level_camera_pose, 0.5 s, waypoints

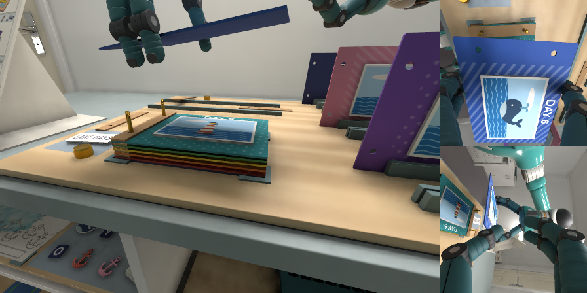R 118 -99 274, -89 9 -46, -4 -99 -11, 27, tips 0 -23 145, 12 22 147, -12 22 147. L -46 -21 245, 19 98 6, 32 -12 94, 123, tips 0 73 146, 12 -68 147, -12 -68 147. Base. Head 13 25. Camera 897, 0 42 91, 100 0 0
R529475319411509454496401489027t500500500i500500500m500500500 L488495311519598506532488594123t500500500i500500500m500500500 B500500500 E500500

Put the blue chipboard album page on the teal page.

R540473317414529459488409460028t500499500 L491510309500600500524500597108t500489504i500508502m500508502
